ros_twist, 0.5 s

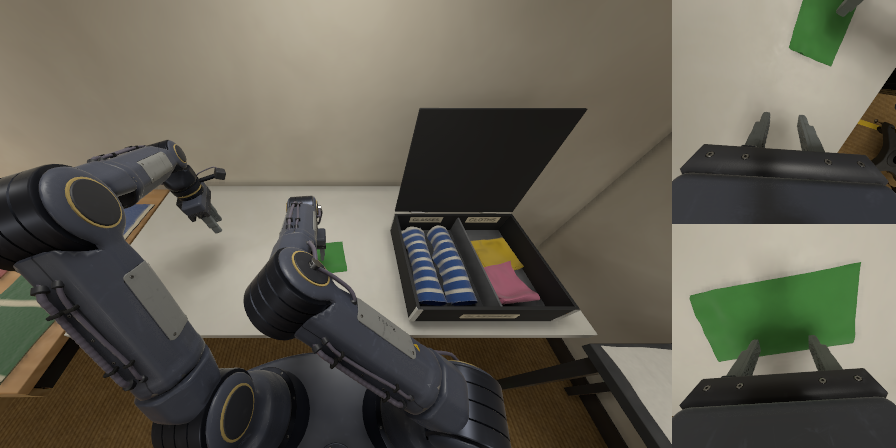R 460 88 51, 0 0 -100, 4 -100 0, 70. L 493 359 182, 0 -14 -99, -94 -35 5, 39. Base. Head 0 49. Camera 51 2 686, 66 0 -75, 0 -100 0

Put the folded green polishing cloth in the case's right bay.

right_twist: {linear: {x: -0.014, y: 0.012, z: -0.056}, angular: {x: 0.01, y: -0.01, z: 0.13}}
right_gripper: {position: 0.070}
left_twist: {linear: {x: 0.000, y: 0.000, z: 0.000}, angular: {x: 0.00, y: 0.00, z: 0.00}}
left_gripper: {position: 0.039}
cmd_vel: {linear: {x: 0.000, y: 0.000}, angular: {z: 0.000}}
head: {pan: 0.00, tilt: 0.00}
